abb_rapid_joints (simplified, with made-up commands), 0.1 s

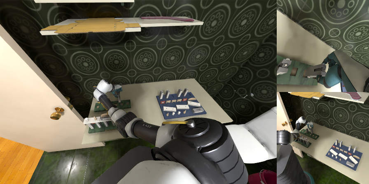R joints 41 -8 53 -43 -81 52, 602 -251 157, -16 -13 -98, 65 -76 0, 19, tips 15 24 124, 16 70 125, 6 45 62, -10 42 56, -22 42 51. Torso joints 461. Base. Head -38 46. Camera 56 -52 764, 55 -43 -72, -62 -79 0
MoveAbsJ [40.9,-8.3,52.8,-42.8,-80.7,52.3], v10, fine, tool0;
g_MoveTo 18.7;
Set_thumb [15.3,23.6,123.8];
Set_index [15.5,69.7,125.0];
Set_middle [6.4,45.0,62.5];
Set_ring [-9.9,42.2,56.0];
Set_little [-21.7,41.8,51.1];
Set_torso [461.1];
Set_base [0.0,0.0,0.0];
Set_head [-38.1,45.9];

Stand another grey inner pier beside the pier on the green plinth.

MoveAbsJ [44.8,-10.6,41.1,-45.3,-76.2,59.5], v500, fine, tool0;
g_MoveTo 3.7;
Set_thumb [17.1,43.8,118.3];
Set_index [18.0,49.9,119.3];
Set_middle [6.4,45.0,62.4];
Set_ring [-10.4,41.7,56.5];
Set_little [-21.2,41.4,51.4];
